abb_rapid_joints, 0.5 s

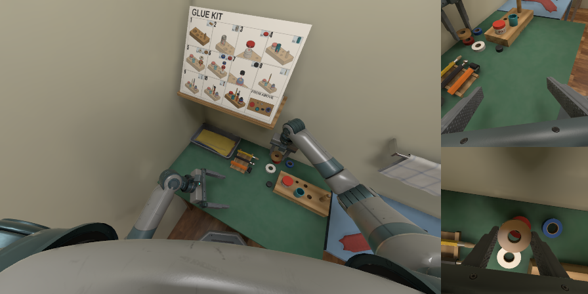R joints 34 30 -41 89 38 -95 57, 624 -273 61, 10 -4 -99, -39 -92 0, 63. L joints -10 14 -17 128 50 -82 -49, 364 14 119, 15 -75 -65, -98 -19 0, 127. Torso joints 854. Base. Head 6 54. Camera 127 6 799, 58 6 -81, 10 -100 0
T_ROB_R: MoveAbsJ [34.0,29.7,-40.8,88.9,37.9,-94.6,56.8], vmax, fine, tool0;
T_ROB_R: g_MoveTo 63.0;
T_ROB_L: MoveAbsJ [-10.2,13.8,-17.1,127.9,50.0,-81.6,-49.3], vmax, fine, tool0;
T_ROB_L: g_MoveTo 127.0;
Set_torso [854.3];
Set_base [0.0,0.0,0.0];
Set_head [5.7,54.3];

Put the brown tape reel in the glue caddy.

T_ROB_R: MoveAbsJ [26.8,41.6,-34.7,102.4,44.1,-96.9,57.0], vmax, fine, tool0;
T_ROB_R: g_MoveTo 59.3;
T_ROB_L: MoveAbsJ [-10.1,13.8,-17.1,127.9,49.9,-81.7,-49.3], vmax, fine, tool0;
Set_base [0.2,0.1,0.0];
